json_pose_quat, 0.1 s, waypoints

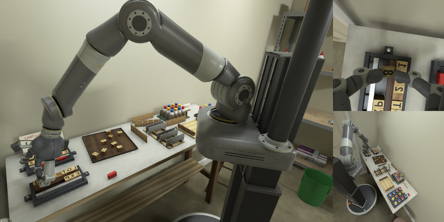R 698 244 62, 22 26 -94, 82 -57 4, 18, tips 0 -22 157, 30 119 162, 0 19 160, -30 119 162. Base. Camera 186 667 571, 15 -91 -39, -98 -18 6
{"arm": {"position": [0.698, 0.244, 0.062], "rotation": [0.062, -0.870, -0.462, -0.162], "gripper": 0.018, "thumb": [0.000, -0.022, 0.157], "index": [0.030, 0.119, 0.162], "middle": [0.000, 0.019, 0.160], "ring": [-0.030, 0.119, 0.162]}, "base": [0.000, 0.000, 0.000]}

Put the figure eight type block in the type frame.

{"arm": {"position": [0.700, 0.251, 0.060], "rotation": [0.052, -0.887, -0.427, -0.168], "gripper": 0.015, "thumb": [0.000, -0.021, 0.157], "index": [0.030, 0.120, 0.161], "middle": [0.000, 0.018, 0.160], "ring": [-0.030, 0.120, 0.161]}}
